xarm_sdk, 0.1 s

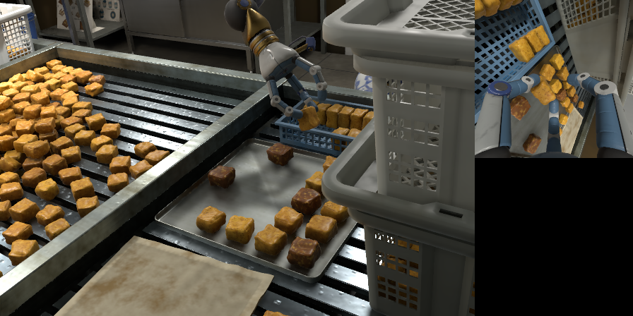R 514 -40 124, 21 75 -63, 79 25 56, 50, tips 0 -34 147, 29 16 146, -28 16 146. Base. Camera 1372 419 590, -68 -52 -51, -56 82 -10
arm.set_servo_cartesian([514.3, -39.9, 124.4, 138.7, -32.5, 132.9])
arm.set_gripper_position(300)
arm.move_thumb(0.0, -33.8, 146.5)
arm.move_index(28.8, 16.1, 146.1)
arm.move_middle(-28.1, 16.3, 146.5)
base.move(0.0, 0.0, 0.0)

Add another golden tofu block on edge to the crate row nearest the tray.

arm.set_servo_cartesian([470.4, -43.2, 122.3, 130.4, -33.6, 142.4])
arm.set_gripper_position(292)
arm.move_thumb(0.0, -33.1, 146.3)
arm.move_index(28.2, 16.5, 146.2)
arm.move_middle(-27.2, 15.5, 146.7)
base.move(-0.1, 0.0, 0.0)
